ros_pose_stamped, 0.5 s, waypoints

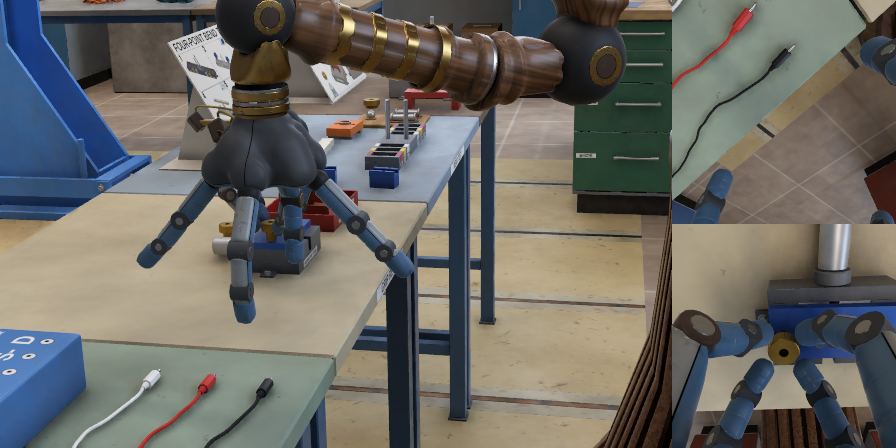R 568 67 883, 0 0 -100, -75 -66 0, 33, tips 0 -26 179, 27 0 178, 0 27 179, -27 0 179. L 441 500 949, 0 0 -100, -2 -100 0, 162, tips 0 91 179, 144 0 160, 0 -91 179, -146 0 158. Base. Camera 107 1605 1352, 22 -93 -29, -98 -22 -4
right_pose: {position: {x: 0.5680, y: 0.0668, z: 0.8828}, orientation: {x: 0.912, y: -0.411, z: 0.001, w: 0.001}}
right_gripper: {position: 0.0332}
right_thumb: {thumb_x: 0.0000, thumb_y: -0.0262, thumb_z: 0.1786}
right_index: {index_x: 0.0266, index_y: 0.0000, index_z: 0.1784}
right_middle: {middle_x: -0.0005, middle_y: 0.0267, middle_z: 0.1790}
right_ring: {ring_x: -0.0268, ring_y: -0.0001, ring_z: 0.1790}
left_pose: {position: {x: 0.4410, y: 0.4997, z: 0.9490}, orientation: {x: 1.000, y: -0.010, z: -0.002, w: 0.001}}
left_gripper: {position: 0.1618}
left_thumb: {thumb_x: 0.0000, thumb_y: 0.0909, thumb_z: 0.1791}
left_index: {index_x: 0.1437, index_y: 0.0000, index_z: 0.1597}
left_middle: {middle_x: 0.0002, middle_y: -0.0906, middle_z: 0.1792}
left_ring: {ring_x: -0.1460, ring_y: 0.0000, ring_z: 0.1576}
base: {forward: 0.0000, left: 0.0000, turn_left: 0.000}

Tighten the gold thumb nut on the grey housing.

right_pose: {position: {x: 0.5680, y: 0.0668, z: 0.8808}, orientation: {x: 0.902, y: -0.432, z: 0.000, w: 0.000}}
right_gripper: {position: 0.0082}
right_thumb: {thumb_x: 0.0000, thumb_y: -0.0184, thumb_z: 0.1788}
right_index: {index_x: 0.0203, index_y: 0.0000, index_z: 0.1790}
right_middle: {middle_x: -0.0005, middle_y: 0.0176, middle_z: 0.1787}
right_ring: {ring_x: -0.0177, ring_y: -0.0001, ring_z: 0.1787}
left_pose: {position: {x: 0.4410, y: 0.5002, z: 0.9487}, orientation: {x: 1.000, y: -0.010, z: -0.002, w: 0.001}}
left_gripper: {position: 0.1620}
left_thumb: {thumb_x: 0.0000, thumb_y: 0.0908, thumb_z: 0.1793}
left_index: {index_x: 0.1471, index_y: 0.0000, index_z: 0.1564}
left_middle: {middle_x: 0.0002, middle_y: -0.0905, middle_z: 0.1793}
left_ring: {ring_x: -0.1460, ring_y: 0.0000, ring_z: 0.1578}
base: {forward: 0.0003, left: 0.0000, turn_left: 0.000}
